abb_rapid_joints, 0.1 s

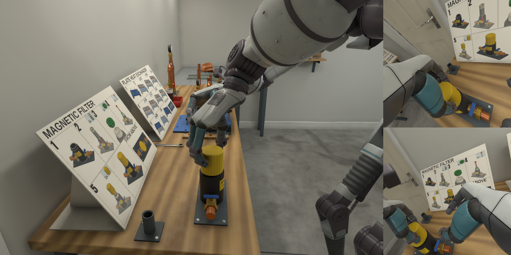R joints 47 51 -36 127 24 -50 103, 677 -110 175, 31 76 -57, 93 -37 0, 24, tips 21 27 153, 22 89 155, 9 54 92. L joints 134 22 -126 111 62 -75 122, 708 29 149, 0 1 -100, -90 -44 0, 50, tips 23 -22 153, 30 -92 154, 5 -93 154. Torso joints 467. Base. Camera 900 555 457, -25 -89 -39, -96 28 -3
T_ROB_R: MoveAbsJ [46.9,51.1,-36.2,127.5,24.5,-49.6,102.7], vmax, fine, tool0;
T_ROB_R: g_MoveTo 24.4;
T_ROB_R: Set_thumb [21.5,26.7,153.3];
T_ROB_R: Set_index [22.4,89.1,154.8];
T_ROB_R: Set_middle [8.8,53.9,92.3];
T_ROB_L: MoveAbsJ [133.6,21.9,-125.5,110.8,61.9,-74.6,121.9], vmax, fine, tool0;
T_ROB_L: g_MoveTo 50.0;
T_ROB_L: Set_thumb [22.6,-22.1,152.9];
T_ROB_L: Set_index [29.7,-91.9,154.3];
T_ROB_L: Set_middle [5.5,-93.3,154.4];
Set_torso [466.8];
Set_base [0.0,0.0,0.0];

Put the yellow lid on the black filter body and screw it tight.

T_ROB_R: MoveAbsJ [46.9,51.0,-36.3,127.4,24.4,-49.7,102.7], vmax, fine, tool0;
T_ROB_R: Set_thumb [21.6,26.4,153.2];
T_ROB_R: Set_index [22.3,88.8,154.8];
T_ROB_R: Set_middle [8.0,54.3,92.7];
T_ROB_L: MoveAbsJ [135.6,28.5,-128.7,114.3,52.7,-55.6,99.9], vmax, fine, tool0;
T_ROB_L: g_MoveTo 35.0;
T_ROB_L: Set_thumb [22.5,-38.5,151.0];
T_ROB_L: Set_index [29.7,-82.3,152.8];
T_ROB_L: Set_middle [6.2,-86.7,152.9];
